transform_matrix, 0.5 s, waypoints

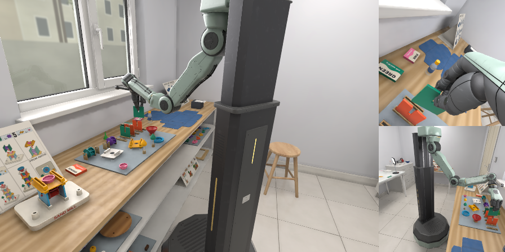R 748 106 193, 7 -8 -99, 66 -74 11, 0, tips 19 47 149, 30 64 151, 8 66 150, -13 50 68. Base. Camera -619 633 595, 76 -55 -35, -57 -82 4
matrix: 0.746 0.662 0.075 0.748 0.666 -0.742 -0.081 0.106 0.002 0.110 -0.994 0.193; gripper: 0.000; thumb: 0.019 0.047 0.149; index: 0.030 0.064 0.151; middle: 0.008 0.066 0.150; ring: -0.013 0.050 0.068
base: 0.000 0.000 0.000

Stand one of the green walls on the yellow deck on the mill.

matrix: 0.456 0.886 0.090 0.664 0.890 -0.453 -0.047 0.178 -0.001 0.101 -0.995 0.248; gripper: 0.001; thumb: 0.021 0.062 0.144; index: 0.029 0.057 0.148; middle: 0.007 0.060 0.147; ring: -0.013 0.052 0.067
